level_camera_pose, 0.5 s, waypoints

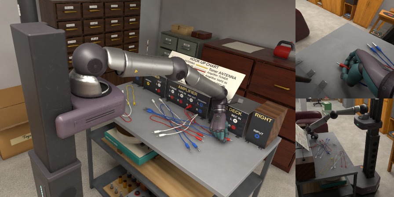R 427 697 942, 40 91 -13, -51 11 -85, 0, tips 18 36 105, 19 56 107, 7 44 67, -10 40 59, -21 40 53. Base. Camera 697, 3 46 89, 100 -6 0
R607674486540591487449511415000t500500500i500500500m500500500r500500500l500500500 B500500500

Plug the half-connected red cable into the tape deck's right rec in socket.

R605661486535594499479506402000t501504498i501493496m500501496r500502497l500502497
